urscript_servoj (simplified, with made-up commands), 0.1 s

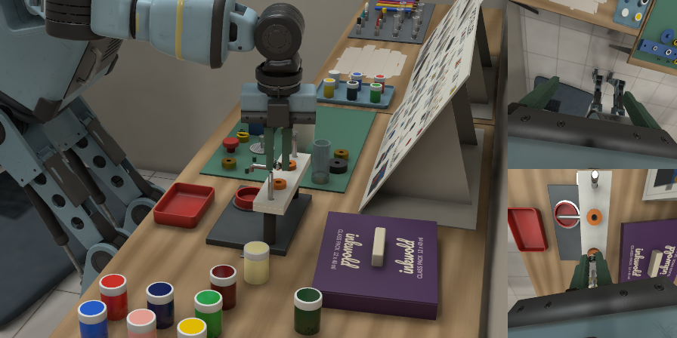R joints 132 57 -109 67 -80 86 -95, 577 -503 128, 0 0 -100, 98 22 0, 13. L joints 152 54 -81 119 127 -110 74, 353 238 356, 0 0 -100, 0 -100 0, 110. Torso joints 385. Camera 849 -1649 703, -23 86 -45, 96 26 1
right: servoj([2.2985, 1.0017, -1.8940, 1.1664, -1.4040, 1.4980, -1.6545])
right: rq_move(226)
left: servoj([2.6502, 0.9358, -1.4077, 2.0745, 2.2106, -1.9210, 1.2858])
left: rq_move(0)
set_torso([0.385])

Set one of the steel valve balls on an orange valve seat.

right: servoj([2.2782, 0.9933, -1.8923, 1.1372, -1.4100, 1.4850, -1.7432])
right: rq_move(233)
